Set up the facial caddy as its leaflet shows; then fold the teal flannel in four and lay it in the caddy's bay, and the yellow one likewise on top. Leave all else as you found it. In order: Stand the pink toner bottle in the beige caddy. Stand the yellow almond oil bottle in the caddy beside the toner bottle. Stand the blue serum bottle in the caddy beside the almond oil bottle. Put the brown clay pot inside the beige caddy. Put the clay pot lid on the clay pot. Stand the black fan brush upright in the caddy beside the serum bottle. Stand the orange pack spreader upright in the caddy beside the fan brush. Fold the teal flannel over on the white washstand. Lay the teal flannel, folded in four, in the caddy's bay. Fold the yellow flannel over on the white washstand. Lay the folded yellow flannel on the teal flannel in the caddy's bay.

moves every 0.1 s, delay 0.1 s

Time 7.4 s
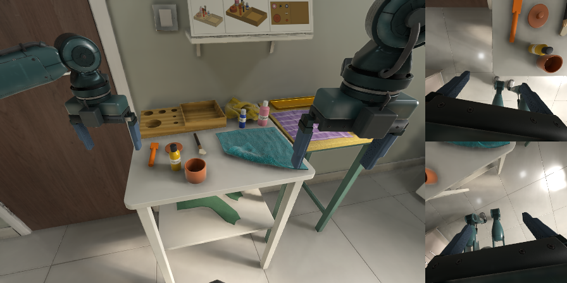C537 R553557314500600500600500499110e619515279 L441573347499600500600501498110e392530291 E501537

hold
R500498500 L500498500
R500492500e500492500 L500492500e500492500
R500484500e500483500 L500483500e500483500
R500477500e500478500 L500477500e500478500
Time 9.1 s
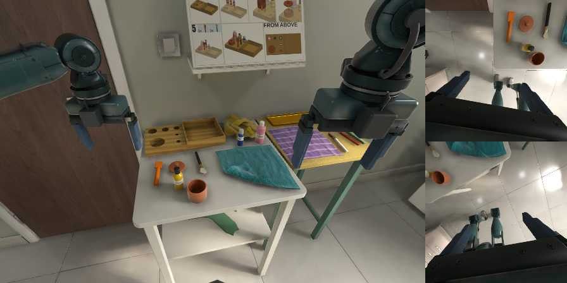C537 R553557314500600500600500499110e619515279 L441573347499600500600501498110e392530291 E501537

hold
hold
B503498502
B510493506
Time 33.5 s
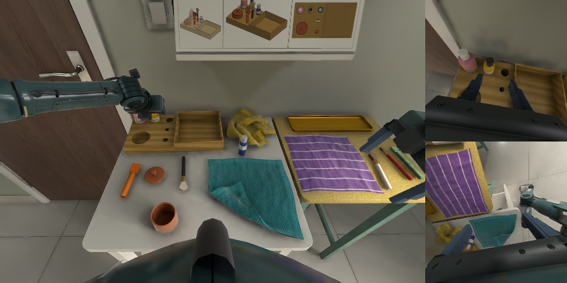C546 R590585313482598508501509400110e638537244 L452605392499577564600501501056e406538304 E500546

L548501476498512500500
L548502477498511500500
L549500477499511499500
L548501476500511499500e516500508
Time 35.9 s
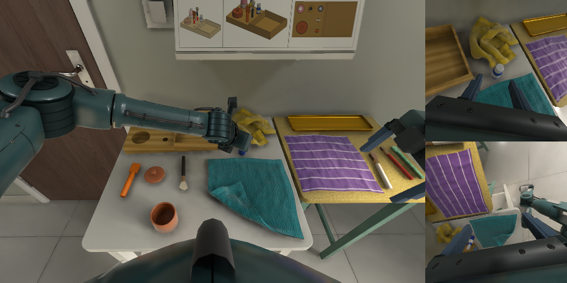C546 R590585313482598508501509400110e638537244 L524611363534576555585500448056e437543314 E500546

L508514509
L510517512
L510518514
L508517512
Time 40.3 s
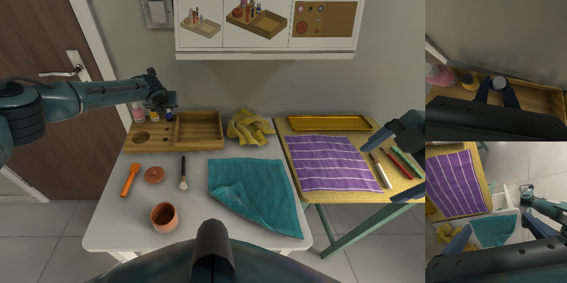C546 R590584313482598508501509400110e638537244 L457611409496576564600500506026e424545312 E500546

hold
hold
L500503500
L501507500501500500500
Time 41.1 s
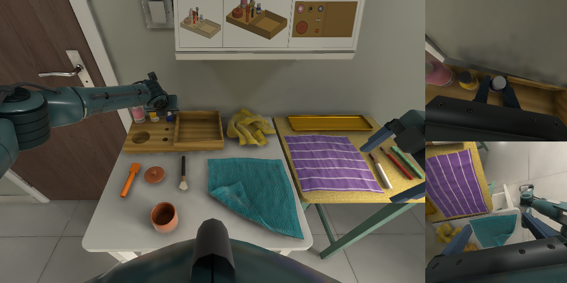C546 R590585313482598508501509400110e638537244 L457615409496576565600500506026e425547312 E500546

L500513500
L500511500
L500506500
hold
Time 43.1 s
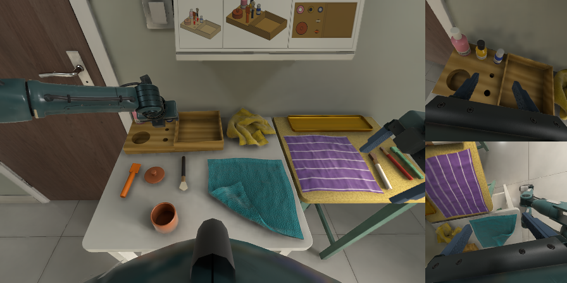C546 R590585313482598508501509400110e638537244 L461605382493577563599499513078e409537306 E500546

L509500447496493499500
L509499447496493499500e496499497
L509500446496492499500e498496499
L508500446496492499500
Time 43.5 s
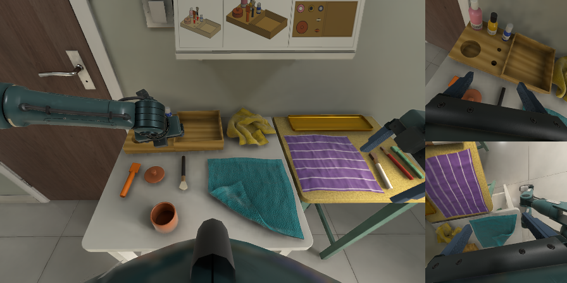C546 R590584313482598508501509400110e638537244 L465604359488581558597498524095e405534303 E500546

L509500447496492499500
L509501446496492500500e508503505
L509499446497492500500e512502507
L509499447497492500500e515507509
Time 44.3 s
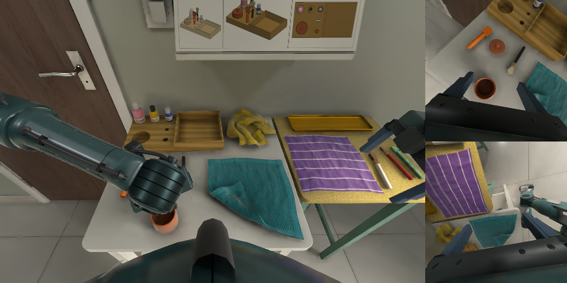C546 R590585313482598508501509400110e638537244 L473604311477585547589498546095e414539308 E500546

L503510471498495500500e524501508
L498515488499497501500e509503504
L496514498e501506500
L496511502e497504499
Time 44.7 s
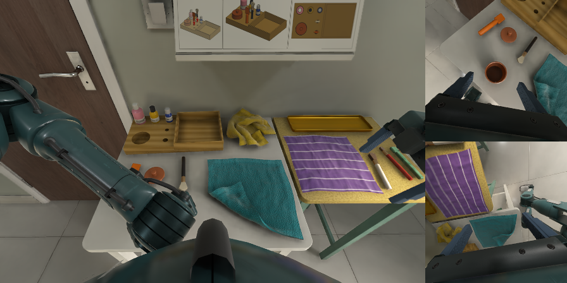C546 R590585313482598508501509400110e638537244 L473609301474586543586500552095e424542312 E500546

hold
hold
hold
hold
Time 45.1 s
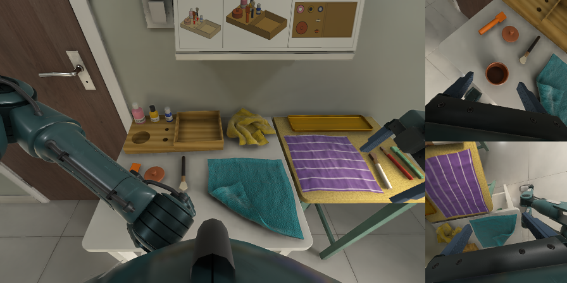C546 R590585313482598508501509400110e638537244 L473610302474586543586500552095e423543311 E500546

hold
hold
hold
L500505502
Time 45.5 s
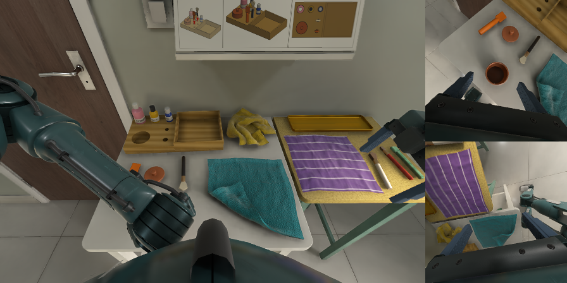C546 R590585313482598508501509400110e638537244 L473610302474586543586500552095e423542311 E500546

L499510504500500500481
L497515507
L496520510
L495521510
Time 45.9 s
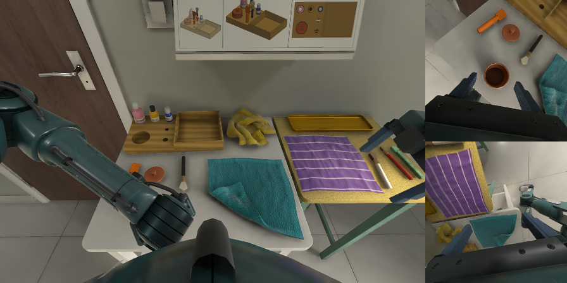C546 R590585313482598508501509400110e638537244 L472615304474586543586500552077e422544311 E500546

L495519509
L496515507
L497510505
L498505503
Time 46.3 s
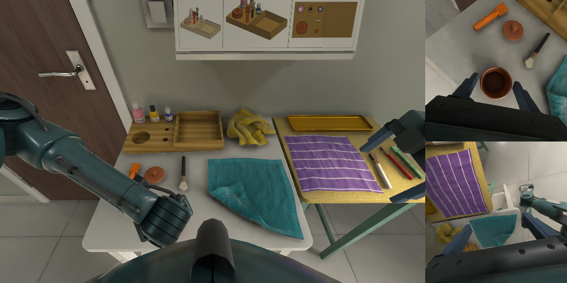C546 R590585313482598508501509400110e638537244 L470622307474586543586500552076e419548310 E500546

hold
hold
L500500500500500500483
hold
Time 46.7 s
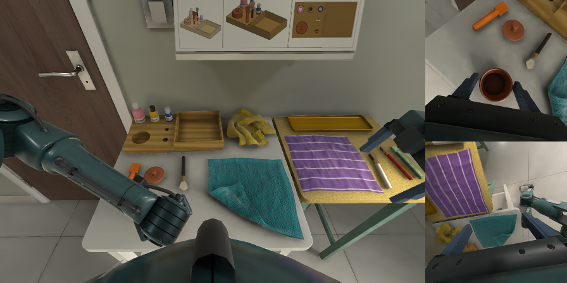C546 R590585313482598508501509400110e638537244 L470624308474586543586500552075e419549309 E500546

hold
hold
hold
hold
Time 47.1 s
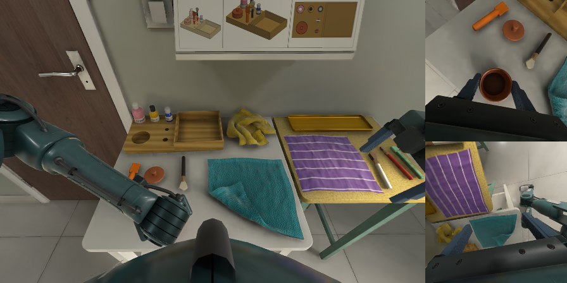C546 R590585313482598508501509400110e638537244 L470624308474586543586500552065e419549309 E500546

L500494500500500500490e499494501
L500488501e498490501
L497483508500501500500e490484499
L493480517499503500500e482479495
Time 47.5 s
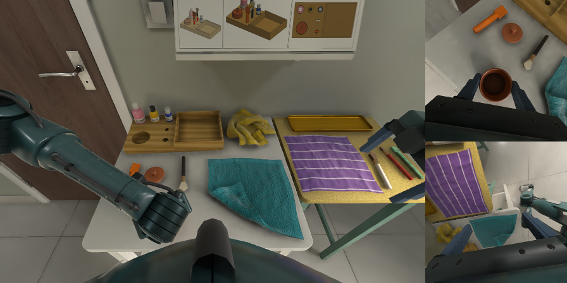C546 R590585313482598508501509400110e638537244 L469620309474586543586500552065e418547310 E500546

L486484531500506499500e473475489
L481490542500508499500
L478492548500509500500
L478493549500509500500
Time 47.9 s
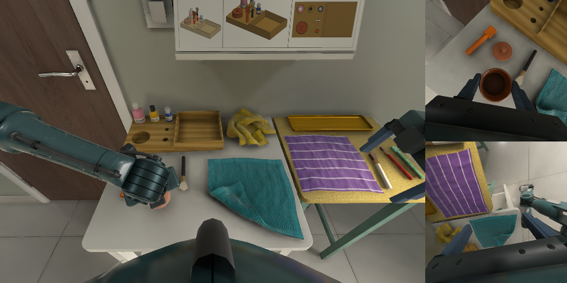C546 R590585313482598508501509400110e638537244 L463614324479587544590500543064e407537305 E500546

L478494549500509500500e477487484
L478493549500509500500e484488487
L478493549501509500500e487491489
L477493549501509500500e491494492
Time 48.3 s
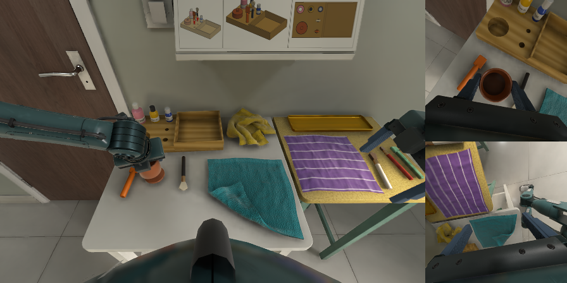C546 R590585313482598508501509400110e638537244 L452611346485587547595500530064e398531298 E500546

L477493549501509500500e493496494
L478493549501510500500e498498498
L478493549501510500500e501500501
L479493547501509500500e505500504
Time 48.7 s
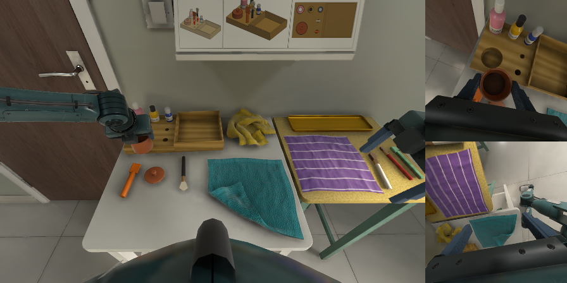C546 R590585313482598508501509400110e638537244 L442609368492587549599500516064e395530295 E500546

L484500537501507501500
L489507525501505501500
L494510512
L498511503
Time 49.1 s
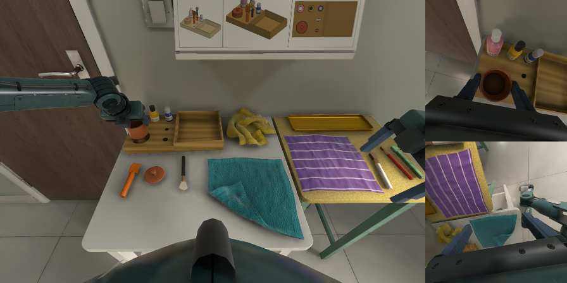C546 R590584313482598508501509400110e638537243 L435609382497586550600500507064e397531298 E500546

L500507500
hold
hold
hold
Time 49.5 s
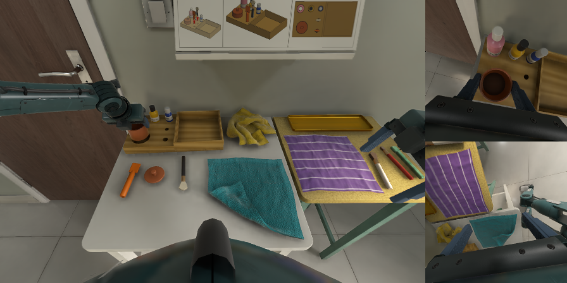C546 R590584313482598508501509400110e638537244 L435612382496586550600500507064e398533299 E500546

hold
hold
hold
L501503499
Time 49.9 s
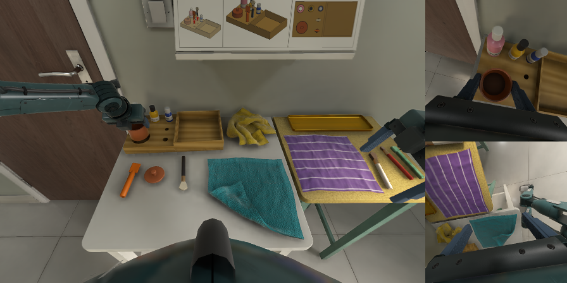C546 R590584313482598508501509400110e638537244 L435612382496586550600500507064e398533299 E500546

L501507499
L500508499
L500507500
L500506501
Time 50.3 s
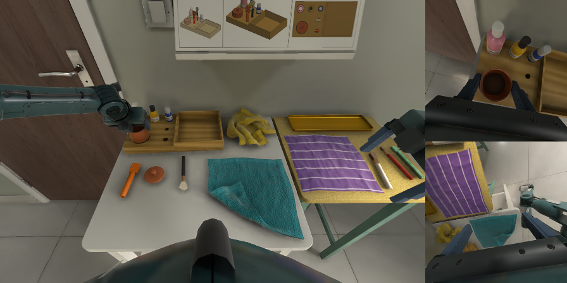C546 R590584313482598508501509400110e638537244 L435614382496586550600500507064e398534299 E500546

L499504502
L499505501
L501507499
L501510499
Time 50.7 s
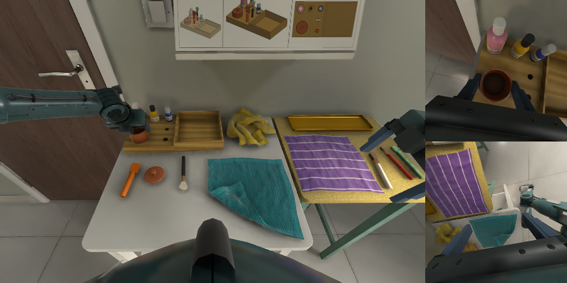C546 R590584313482598508501509400110e638537244 L435617382496586550600500507064e399536299 E500546

L500511499
L500508500e502501502
L500505500
L500502500
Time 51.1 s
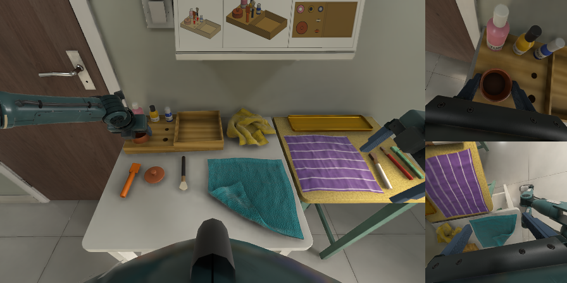C546 R590585313482598508501509400110e638537244 L435621382496586550600500507064e400538300 E500546

hold
hold
hold
L500501500500500500510
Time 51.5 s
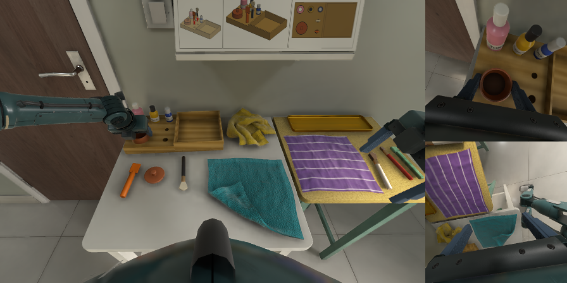C546 R590585313482598508501509400110e638537244 L435622382496586550600500507064e400538300 E500546

L500501500500500500508
hold
hold
L500499500
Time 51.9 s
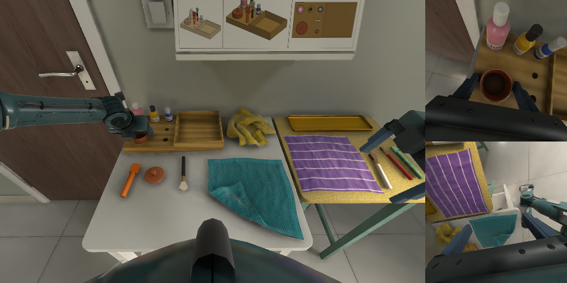C546 R590585313482598508501509400110e638537244 L435622382496586550600500507074e400538300 E500546

L500495497
L500489494
L501479489
L502470484
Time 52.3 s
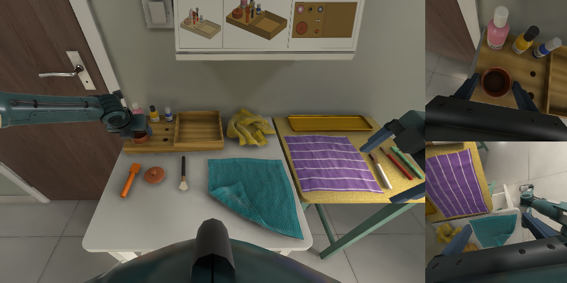C546 R590585313482598508501509400110e638537244 L435619380496586550600500507072e399537299 E500546

L502466479e485480486
L504469475499501500474e486480485
L511481465497503500500e488485486
L519494456495504500500
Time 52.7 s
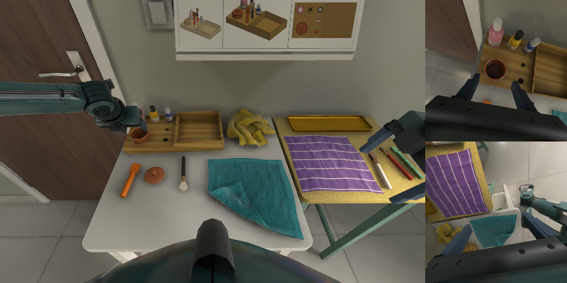C546 R590585313482598508501509400110e638537244 L437605370497587550600500506064e392528293 E500546

L522501452494505500500
L523505451494506500500
L524508452494506500500
L523509456494505500500e502500502
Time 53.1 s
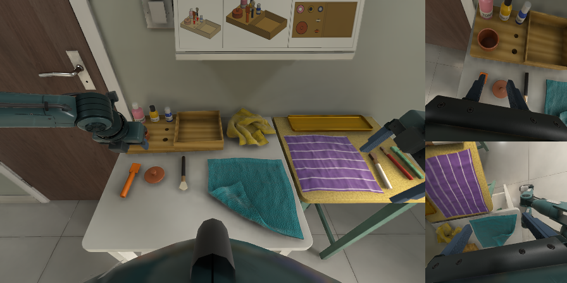C546 R590585313482598508501509400110e638537244 L447605349501590543600500498046e388527288 E500546

L516514470495504500500e504501505
L509519487
L505518498
L502512502
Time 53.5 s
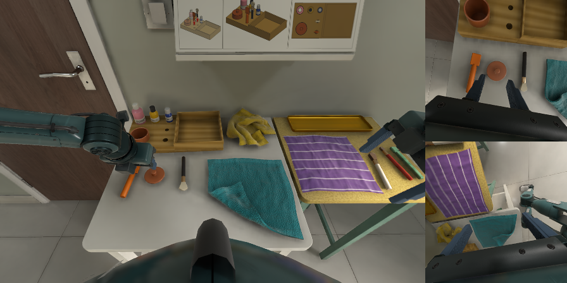C546 R590585313482598508501509400110e638537244 L453612338502593538600500493046e390529290 E500546

L501506502
hold
hold
hold
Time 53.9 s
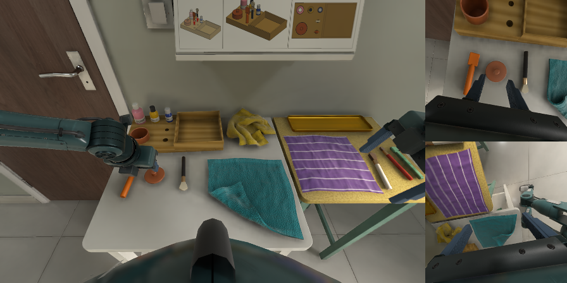C546 R590585313482598508501509400110e638537244 L454615339503593538600500493046e391530292 E500546

hold
hold
hold
L500504502
